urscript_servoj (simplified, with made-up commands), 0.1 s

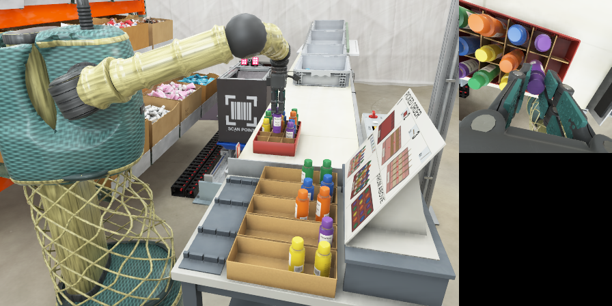R joints 109 8 72 89 -70 -75 91, 720 182 180, 0 0 -100, -27 -96 0, 23. Torso joints 569. Base. Camera 522 -1269 631, -1 91 -41, 100 0 -2
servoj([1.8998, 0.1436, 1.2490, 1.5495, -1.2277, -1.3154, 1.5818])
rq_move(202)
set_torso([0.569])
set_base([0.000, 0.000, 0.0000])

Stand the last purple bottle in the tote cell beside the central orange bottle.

servoj([1.8977, 0.1432, 1.2459, 1.5499, -1.2294, -1.3118, 1.5820])
rq_move(255)
set_base([0.000, 0.000, -0.0003])
